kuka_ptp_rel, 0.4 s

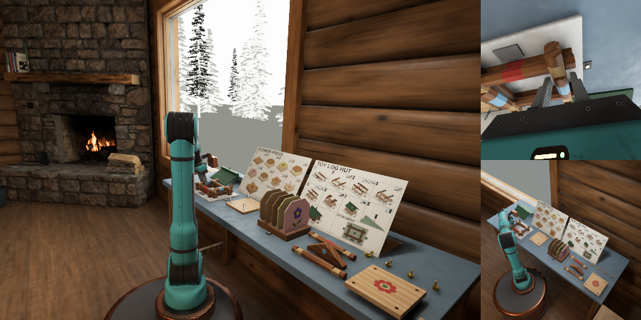R joints -56 -7 120 -20 59 69, 416 403 54, 33 -2 -94, 7 100 0, 36. Base. Camera -448 -938 540, 63 74 -21, 76 -64 3

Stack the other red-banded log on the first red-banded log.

PTP_REL {A1 -0.32, A2 -0.83, A3 -1.34, A4 0.39, A5 2.17, A6 -0.53}
